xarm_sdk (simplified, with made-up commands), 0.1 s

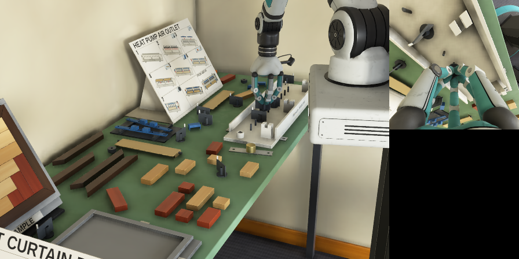R 297 -455 73, 1 5 -100, 26 96 5, 9, tips 0 -13 146, 12 -4 147, 7 10 147, -7 10 147, -12 -4 147. Base. Camera 191 1220 688, 19 -90 -40, -98 -19 -3
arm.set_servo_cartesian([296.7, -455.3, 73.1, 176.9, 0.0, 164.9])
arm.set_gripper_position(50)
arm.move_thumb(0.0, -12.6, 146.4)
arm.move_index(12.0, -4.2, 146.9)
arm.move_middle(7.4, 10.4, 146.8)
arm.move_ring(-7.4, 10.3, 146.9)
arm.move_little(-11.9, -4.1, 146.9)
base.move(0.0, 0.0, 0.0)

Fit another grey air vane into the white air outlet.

arm.set_servo_cartesian([296.3, -455.4, 68.9, 176.4, 0.0, 164.9])
arm.set_gripper_position(0)
arm.move_thumb(0.0, -12.2, 147.0)
arm.move_index(10.0, 2.8, 144.9)
arm.move_middle(5.4, 3.4, 142.8)
arm.move_ring(-5.5, 3.4, 143.7)
arm.move_little(-9.0, 1.9, 144.1)
